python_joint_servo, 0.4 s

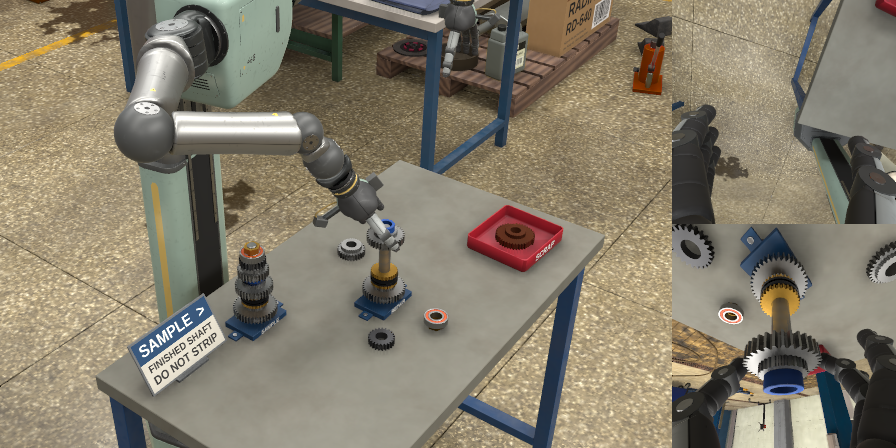R joints 96 70 -107 123 -46 -7 4, 524 -225 997, 39 39 -84, -70 71 1, 68, tips 0 -45 145, 23 78 145, 0 40 147, -23 78 145. L joints 143 63 -137 113 -84 20 -139, 452 402 1106, -1 0 -100, 0 -100 0, 126, tips 0 76 145, 23 -74 147, 0 -74 147, -23 -74 147. Torso joints 790. Base. Camera 1087 -1655 2048, -35 75 -56, 91 43 0
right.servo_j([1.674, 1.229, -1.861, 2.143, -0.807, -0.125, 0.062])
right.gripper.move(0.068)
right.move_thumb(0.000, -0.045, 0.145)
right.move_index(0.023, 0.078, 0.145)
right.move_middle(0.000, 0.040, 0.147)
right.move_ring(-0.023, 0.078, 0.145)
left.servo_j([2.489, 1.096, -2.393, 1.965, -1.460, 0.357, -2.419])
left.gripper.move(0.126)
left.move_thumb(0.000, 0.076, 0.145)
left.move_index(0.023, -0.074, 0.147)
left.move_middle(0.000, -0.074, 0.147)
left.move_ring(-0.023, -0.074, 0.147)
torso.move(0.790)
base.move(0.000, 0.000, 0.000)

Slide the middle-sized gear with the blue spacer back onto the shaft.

right.servo_j([1.537, 1.198, -1.900, 2.078, -0.665, -0.190, -0.041])
right.gripper.move(0.053)
right.move_thumb(0.000, -0.011, 0.137)
right.move_index(0.023, 0.078, 0.144)
right.move_middle(0.000, -0.010, 0.128)
left.servo_j([2.489, 1.097, -2.394, 1.965, -1.459, 0.356, -2.419])
base.move(0.000, 0.000, -0.001)
